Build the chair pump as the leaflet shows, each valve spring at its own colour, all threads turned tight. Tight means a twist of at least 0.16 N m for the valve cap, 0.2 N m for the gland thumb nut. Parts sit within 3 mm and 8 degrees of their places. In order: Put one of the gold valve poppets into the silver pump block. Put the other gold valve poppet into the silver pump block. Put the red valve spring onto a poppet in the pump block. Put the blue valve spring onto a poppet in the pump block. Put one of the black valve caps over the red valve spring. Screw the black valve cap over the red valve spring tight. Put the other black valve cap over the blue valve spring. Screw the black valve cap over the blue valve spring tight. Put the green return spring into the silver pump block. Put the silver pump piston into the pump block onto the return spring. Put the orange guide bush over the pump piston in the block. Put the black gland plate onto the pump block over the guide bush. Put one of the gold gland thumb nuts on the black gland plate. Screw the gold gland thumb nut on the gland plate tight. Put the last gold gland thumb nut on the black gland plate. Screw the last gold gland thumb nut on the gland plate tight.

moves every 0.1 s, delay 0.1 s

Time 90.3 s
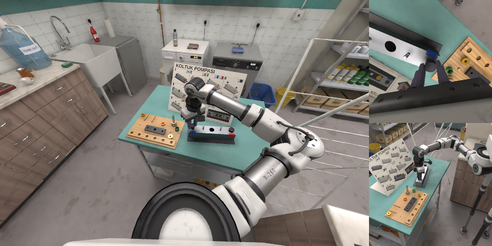C549 R510627354500600500416500446026e577577295

R503505501
R501504500
R500504500
R500505500
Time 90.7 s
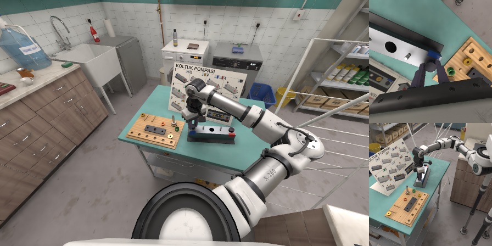C549 R511628354500600500416500446026e577577294

hold
hold
R500501500500524501500
R500501500500548501500
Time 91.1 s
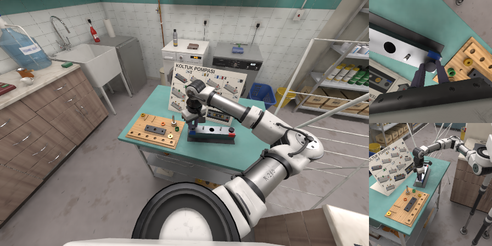C549 R511629354500600500416500446026e577578294

R500501500499562500500
R499501500499563500500
R499501500500563501500e500502500
R499501500500562501500
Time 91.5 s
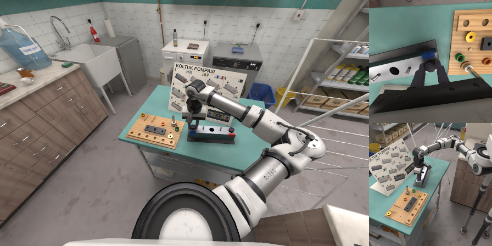C549 R511629354500600500402500518026e577576295

R500501500500562500500
R499501500500563500500
R499501500500563501500
R499501500500563501500
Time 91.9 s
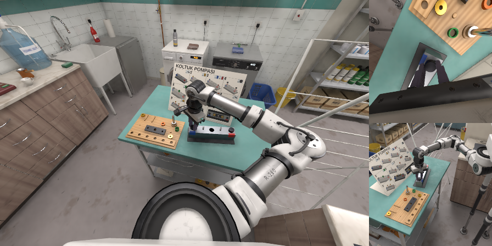C549 R511630354500600500451500587026e577576294

R499501500500563500500
R499501500500563500500
R499500500500562500500e500499500
R499500500500562500500
